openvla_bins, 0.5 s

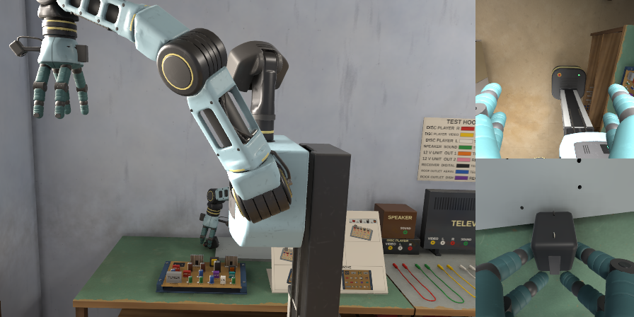R -140 373 1769, -22 95 23, -12 20 -97, 32, tips 18 -24 131, 19 24 131, -19 14 129, -19 -15 129. L -339 -95 763, -3 99 16, -4 -17 99, 112, tips 19 66 131, 19 -66 131, -19 -66 131, -19 66 131. Base. Camera 702, 3 -99 -17

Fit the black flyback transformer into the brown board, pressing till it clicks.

130 121 126 128 128 128 39 128 128 128 128 128 128 128 128 128 128 128 128 128 128 128 128 128 128 255 128 128 128 128 128 128 128 128 128 128 128 128 128 128 128
